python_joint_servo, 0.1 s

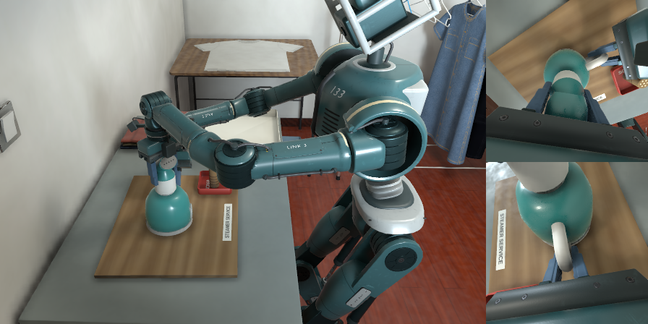R joints 59 20 -61 61 -90 71 -64, 566 -38 56, -2 61 -79, 100 3 0, 18. L joints 84 11 -77 62 -101 97 10, 563 53 174, -1 -1 -100, -64 -77 1, 57. Torso joints 399. Base. Camera 324 1004 794, 2 -86 -52, -100 -3 0
right.servo_j([1.035, 0.347, -1.064, 1.065, -1.567, 1.239, -1.110])
right.gripper.move(0.018)
left.servo_j([1.461, 0.191, -1.339, 1.082, -1.755, 1.701, 0.172])
left.gripper.move(0.057)
torso.move(0.399)
base.move(0.000, 0.000, 0.000)

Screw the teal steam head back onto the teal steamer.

right.servo_j([1.035, 0.347, -1.063, 1.064, -1.567, 1.238, -1.112])
right.gripper.move(0.000)
left.servo_j([1.471, 0.196, -1.361, 1.082, -1.734, 1.681, -0.300])
left.gripper.move(0.047)
